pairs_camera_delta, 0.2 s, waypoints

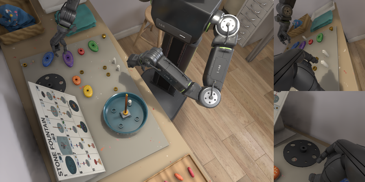R -402 -198 1150, 10 78 61, -84 39 -37, 15, tips 13 20 104, 13 59 106, 5 36 62, -9 34 55, -18 33 50. L -7 -133 1128, -1 40 92, 85 48 -20, 60, tips 13 10 103, 13 -88 104, 6 -37 63, -8 -34 56, -18 -33 50. Base. Camera 1068, 7 -47 -88

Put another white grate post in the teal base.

R: position x=+0 y=+0 z=+0 thumb thumb_x=+0 thumb_y=-1 thumb_z=+0 index index_x=+0 index_y=+0 index_z=-1 middle middle_x=+0 middle_y=+0 middle_z=+0 ring ring_x=+0 ring_y=+0 ring_z=+0 little little_x=+0 little_y=+0 little_z=+0 | L: position x=-25 y=-14 z=+16 rotation rx=+0.0 ry=+0.0 rz=+0.0 grip=-15 thumb thumb_x=+0 thumb_y=-12 thumb_z=+1 index index_x=+0 index_y=+12 index_z=+1 middle middle_x=+0 middle_y=+0 middle_z=+0 ring ring_x=+0 ring_y=+0 ring_z=+0 little little_x=+0 little_y=+0 little_z=+1 | base forward=+0 left=+0 turn_left=+0.0
